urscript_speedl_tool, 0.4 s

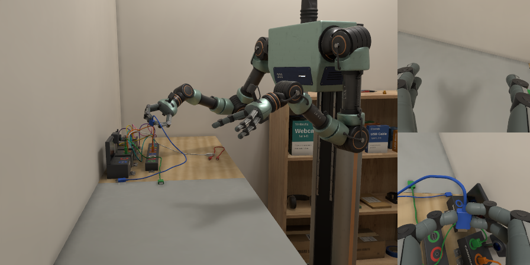R -194 232 1589, -53 44 -73, -79 -57 23, 11, tips 0 -16 129, 12 11 129, -12 15 131. L 85 189 1161, -83 41 -38, -42 1 91, 126, tips 0 75 145, 12 -74 147, -12 -74 147. Base. Camera 1228, 0 17 99, 100 1 0

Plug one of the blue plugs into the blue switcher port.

speedl(in_tool([0.011, -0.004, 0.010, 0.00, -0.01, -0.01]), a=5) # right
rq_move(255) # right
set_thumb([0.000, 0.000, 0.000]) # right
set_index([0.000, 0.000, 0.000]) # right
set_middle([0.000, 0.000, 0.000]) # right
speedl(in_tool([-0.003, -0.015, 0.007, 0.00, 0.00, -0.01]), a=5) # left
rq_move(0) # left
set_thumb([0.000, 0.000, 0.000]) # left
set_index([0.000, 0.000, 0.000]) # left
set_middle([0.000, 0.000, 0.000]) # left
set_base([-0.005, -0.012, -0.001])
